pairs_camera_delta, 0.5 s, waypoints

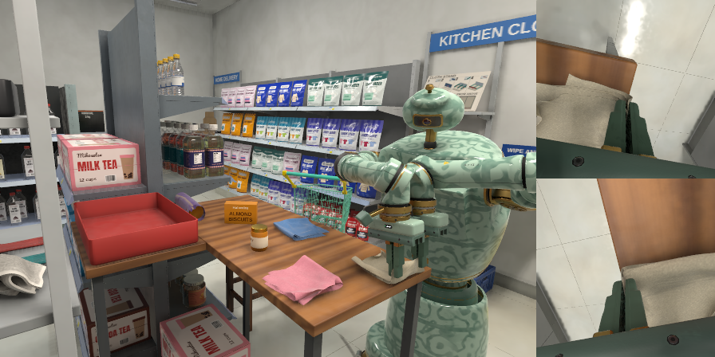R 286 207 724, 6 99 10, -58 -5 81, 2. L 364 199 776, 3 100 7, 58 4 -81, 3. Base. Camera 374, 2 -98 -20

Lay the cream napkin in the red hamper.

R: position x=+4 y=+5 z=-6 rotation rx=-0.6 ry=+0.1 rz=-0.3 grip=-2 | L: position x=+5 y=+5 z=-5 rotation rx=-0.9 ry=+0.0 rz=-0.3 grip=-2 | base forward=+0 left=+0 turn_left=+0.0
